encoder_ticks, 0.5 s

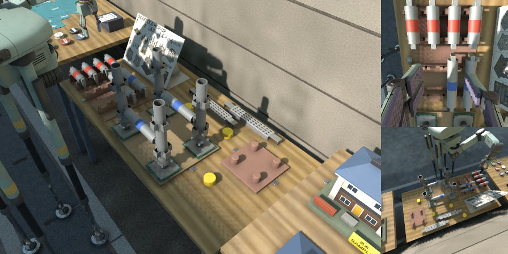R joints -79 111 68 110 63 102 70, 617 129 1008, 1 1 -100, 95 -31 1, 59. Torso joints 603. Base. Camera -365 -1078 1770, 61 39 -69, 54 -84 0
1154,3306,2818,3299,2765,3212,2844,59,603,0,0,2048

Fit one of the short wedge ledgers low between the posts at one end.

1322,3287,3005,3128,2811,3281,2897,59,603,0,0,2048
